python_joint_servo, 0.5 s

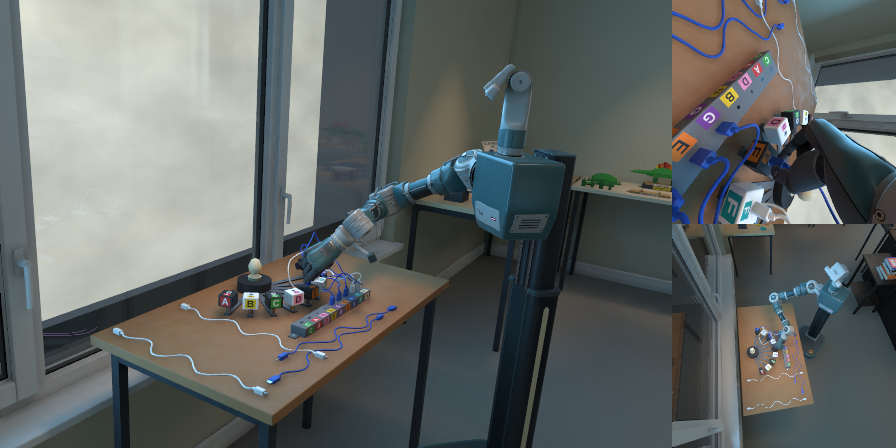R joints 48 46 -67 111 19 -74 14, 562 -174 91, 26 -54 -80, 81 58 -12, 3, tips 19 35 124, 15 60 127, 6 45 63, -10 43 56, -22 42 51. Torso joints 733. Base. Camera 958 1429 714, -27 -93 -26, -96 26 7
arm.servo_j([0.841, 0.811, -1.174, 1.936, 0.333, -1.288, 0.249])
arm.gripper.move(0.003)
arm.move_thumb(0.019, 0.035, 0.124)
arm.move_index(0.015, 0.060, 0.127)
arm.move_middle(0.006, 0.045, 0.063)
arm.move_ring(-0.010, 0.043, 0.056)
arm.move_little(-0.022, 0.042, 0.051)
torso.move(0.733)
base.move(0.000, 0.000, 0.000)

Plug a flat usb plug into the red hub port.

arm.servo_j([0.943, 0.855, -1.135, 2.072, 0.495, -1.349, 0.155])
arm.gripper.move(0.021)
arm.move_thumb(0.016, 0.021, 0.124)
arm.move_index(0.015, 0.073, 0.125)
arm.move_middle(0.006, 0.043, 0.072)
arm.move_ring(-0.010, 0.041, 0.063)
arm.move_little(-0.021, 0.039, 0.057)
